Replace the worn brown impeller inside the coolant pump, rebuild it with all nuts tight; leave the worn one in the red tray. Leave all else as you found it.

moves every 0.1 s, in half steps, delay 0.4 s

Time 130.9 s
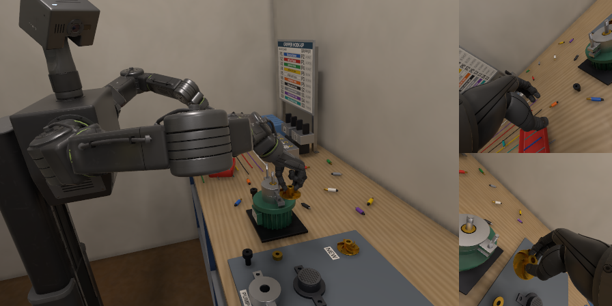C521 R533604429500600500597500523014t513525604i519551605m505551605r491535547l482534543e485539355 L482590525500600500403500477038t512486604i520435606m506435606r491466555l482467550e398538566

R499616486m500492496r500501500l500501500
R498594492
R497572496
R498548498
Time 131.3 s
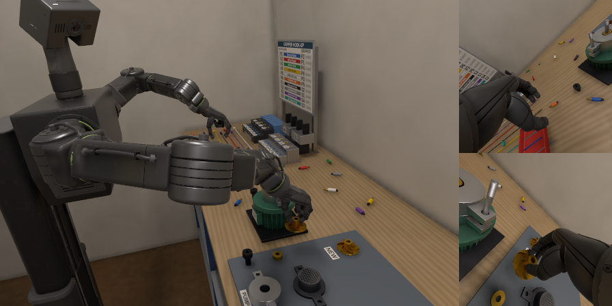C521 R534622424500600500597501523014t513525604i519551605m505551605r491535547l482534543e485546354 L482590525500600500403500477038t512486604i520435606m506435606r491466555l482467550e398538566

R498530500
R498514498
hold
R498500498
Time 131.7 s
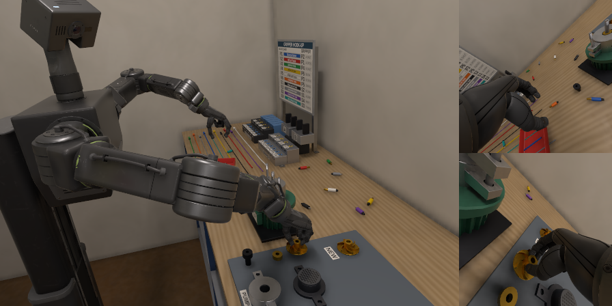C521 R534639423500600500597501523014t513525604i519551605m505551605r491536547l481535543e486557357 L482590525500600500403500477038t512486604i520435606m506435606r491466555l482467550e398539566

hold
hold
R498498498t500507498i500498499m500496498
R498494498t500501500i500501500m500500501
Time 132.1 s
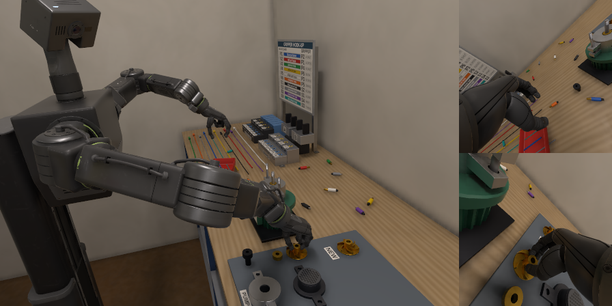C521 R534641423500600500597500523014t513525604i519551605m505551605r491536547l481535543e486558357 L482590525500600500403500477038t512486604i520435606m506435606r491466555l482467550e398538566

R498484498t500499500m500501500
R498470498t500498500i500502500m500502500
R498446500t500498500i500502500m500502499
R498422502t500497500i500505500m500505500r500500501l500500501e497456486
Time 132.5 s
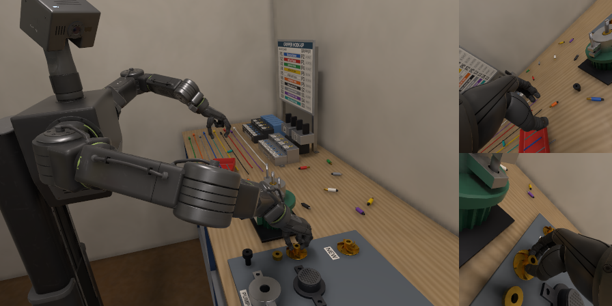C521 R534641423500600500597500523014t513525604i520551605m506551605r491536547l481535543e486558357 L482590525500600500403500477038t512486604i520435606m506435606r491466555l482467550e398538566

R497394507t500491500i500510500m500510500r500498503l500499503e500438490
R494374513t500486500i500515500m500515500r500499503l501498504e498430492
R490364522t500483500i500517500m500517500r500499505e497426494
R489360535t500482500i500518500m500518500r500499504l500500502e499426504
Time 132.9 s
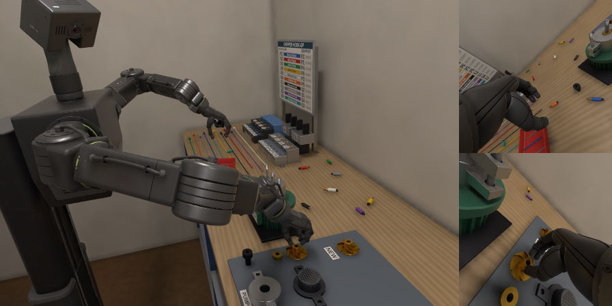C521 R534634423500600500597500523021t512522604i520555605m506555605r491536547l481535543e486554355 L482590525500600500403500477038t512486604i520435606m506435606r491466555l482467550e398538566

R484370552t500482500i500517500m500518501r500499504l500500501e505432524
R480380573t500486499i500514499m500515500r500500502l500500501
R472408597r500500502l500500501
R468434616i500503499l500500501
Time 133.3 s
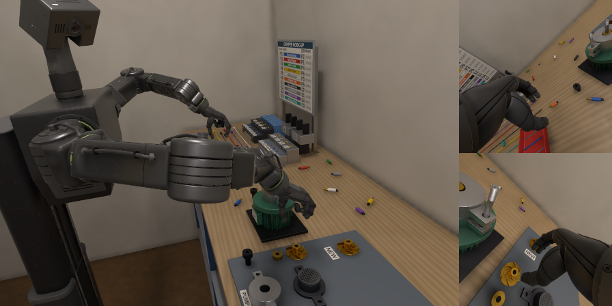C521 R534615426500600500597500523053t512506604i520572605m506572605r491534552l482533547e485546354 L482590525500600500403500477038t512486604i520435606m506435606r491466555l482467550e398538566

R464464629e526480613
R463486632e522488622
R466508617l501500501
R471528593
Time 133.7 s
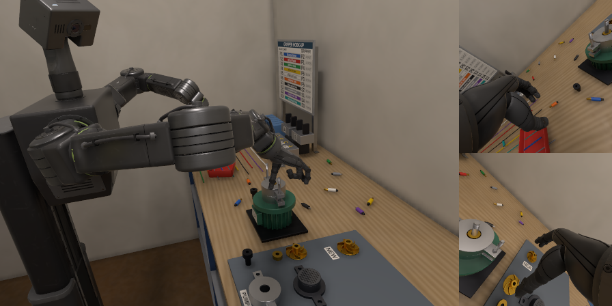C521 R531597438500600500597500523081t512490603i520588605m506589605r492534555l481534549e487536360 L482590525500600500403500477038t512486604i520435606m506435606r491466555l482467550e398538566

R481554557
R489574527l500499501
R495586507
R498584498t500502501i500497501m500497500e505548513
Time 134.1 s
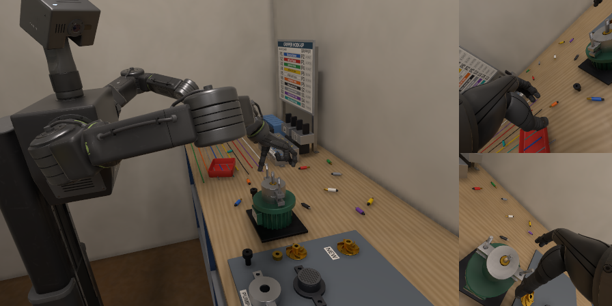C521 R526595459500600499597501523081t512490603i520589604m506589605r492534556l482534549e491533378 L482590526500600500403500477038t512486604i520435606m506435606r491466555l482467550e398538566

R500566498t500508501i500492501m500491500e502534512 Le504502499
R498544498t500511501i500488501m500487500
R498524498i500490500m500489500
Rt500508501i500499500m500498500r500500499l500500499
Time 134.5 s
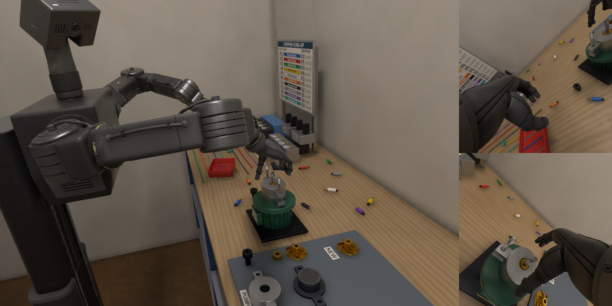C521 R524609465500600500597501523081t512490603i520588605m506589605r492534556l482533550e493542387 L482590525500600500403500477038t512486604i520435606m506435606r491466555l482467550e398538566

Rt501519502i500495502m500494501r500500497l501500498
Rt502530500i499489502m499489500
R499502496i499487502m499487500l501500498
Rt502528499i499485501m500485499r500500498l501500498
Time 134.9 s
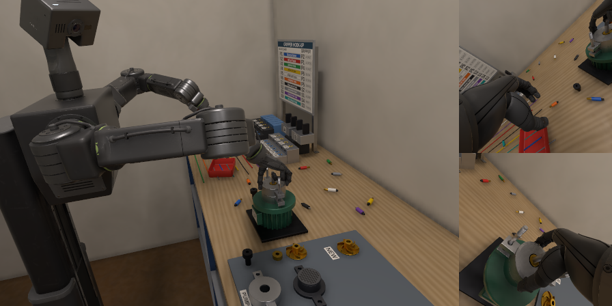C521 R524614465500600500597500523071t512497604i520580605m506580605r492534556l482533550e493544388 L482590526500600500403500477038t512486604i520435606m506435606r491466555l482467550e398538566

Rr500500498
Rm500486499r500500498l500500498
R499498496t502529499r500500498l500500498
R499492496
R499480496r500500498l500500498
R499464496
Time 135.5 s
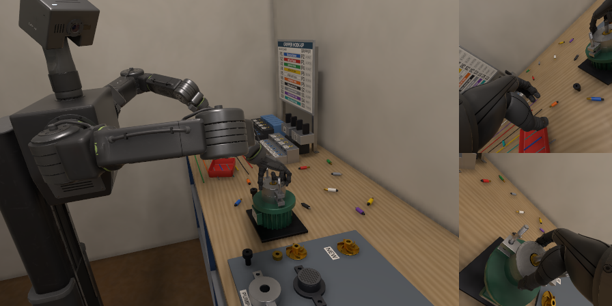C521 R524614465500600500597500523069t512499605i520580606m506580605r492533551l483533547e493544388 L482590526500600500403500477038t512486604i520435606m506435606r491466555l482467550e398538566

R497442496
R497424496t501529499r500501499l500501499
R497418496e495452495
R498418498e495456493
R498434498e495466497
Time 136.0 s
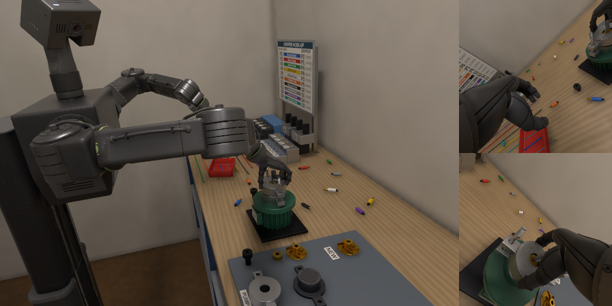C521 R525612465500600500597500523069t513499605i520580606m506580605r492533549l482533544e493542387 L482590526500600500403500477038t512486604i520435606m506435606r491466555l482467550e398538566

R498452498r500501499l500501499e497480494
R497472496e498488498
Re498492502
hold
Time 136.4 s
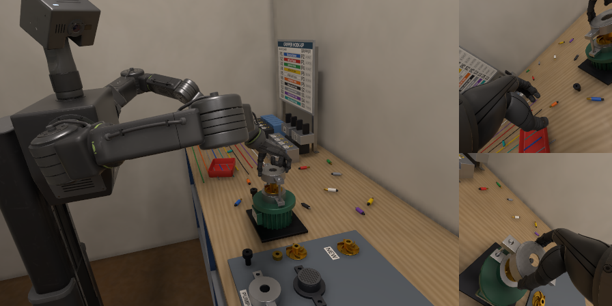C521 R524599465500600500597500523069t513499605i520580606m506580605r492534548l482534543e492535385 L482590526500600500403500477038t512486604i520435606m506435606r491466555l482467550e398538566

Rr499501499
hold
hold
R502492491
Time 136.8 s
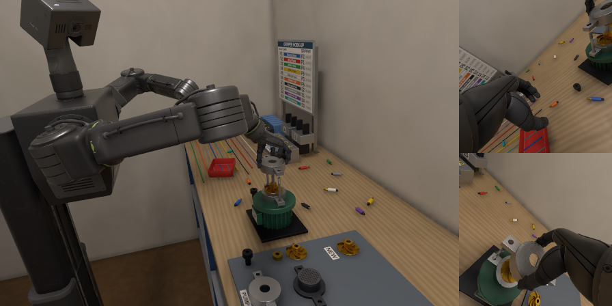C521 R524595465500600500597500523069t513499605i520580606m506580605r492535547l482535543e492534385 L482590526500600500403500477038t512486604i520435606m506435606r491466555l482467550e398538566

R509486482
R521482461
R533484439
R548488413
R559492397e490504418
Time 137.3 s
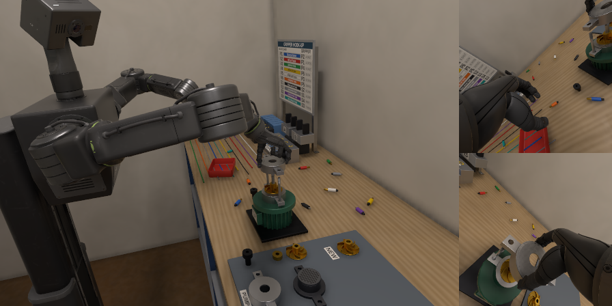C521 R525595464500600500597500523069t513499605i520580606m506580605r491536547l482535542e491533385 L482590526500600500403500477038t512486604i520435606m506435606r491466555l482467550e398538566

R567496385e485504413
R568498381e481506416
R568504379e481512422
R568510379e480516429
